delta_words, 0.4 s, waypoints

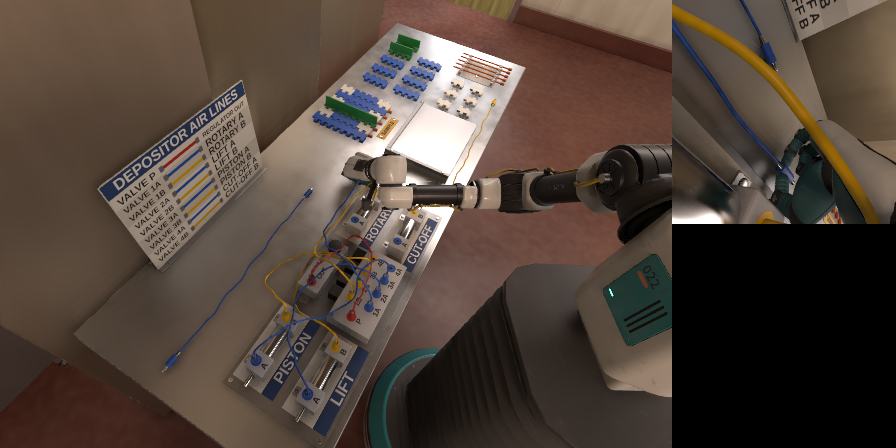R 129 834 762, 24 88 42, -88 0 48, 2, tips 18 34 106, 20 57 108, 7 44 68, -10 40 60, -21 40 54. Base. Camera 1688, 6 81 58, 100 -7 0

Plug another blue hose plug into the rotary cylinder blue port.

R left 2 up 86 near 8 tipnear 13 cw 1 tipright 7 close 1t500503498i499497498m500500496r500501497l500501497 B500499500
